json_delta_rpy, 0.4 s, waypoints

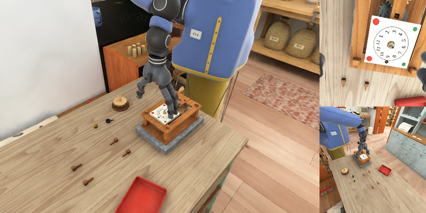R 664 -8 167, 1 0 -100, 14 99 0, 147, tips 0 -86 178, 15 84 179, -15 84 179. Base. Camera 1211 290 687, -67 -34 -65, -48 87 4

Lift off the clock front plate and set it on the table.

{"arm": {"position": {"x": -46.4, "y": 42.7, "z": -1.4}, "rotation": {"roll": 0.3, "pitch": 0.5, "yaw": -6.6}, "grip": 1.00, "thumb": {"thumb_x": 0.0, "thumb_y": -7.4, "thumb_z": -1.1}, "index": {"index_x": 0.0, "index_y": 7.2, "index_z": -1.0}, "middle": {"middle_x": 0.0, "middle_y": 7.2, "middle_z": -1.0}}}
